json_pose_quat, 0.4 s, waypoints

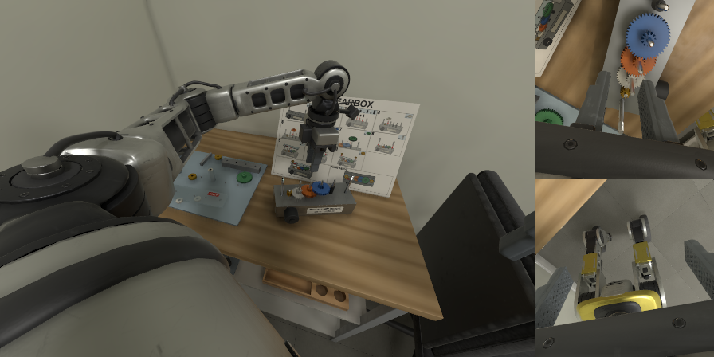R 300 -100 324, 0 0 -100, 0 -100 0, 110. L 464 249 159, 0 0 -100, -62 -79 0, 29. Base. Head 45 43. Camera 99 58 466, 52 52 -68, 71 -71 0
{"right": {"position": [0.300, -0.100, 0.324], "rotation": [0.001, -1.000, 0.000, 0.000], "gripper": 0.110}, "left": {"position": [0.464, 0.249, 0.159], "rotation": [0.001, -0.945, 0.327, -0.001], "gripper": 0.029}, "base": [0.000, 0.000, 0.000], "head": [0.786, 0.749]}

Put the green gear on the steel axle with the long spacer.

{"left": {"position": [0.412, 0.396, 0.133], "rotation": [-0.002, -0.967, 0.253, 0.000]}, "head": [0.784, 0.749]}
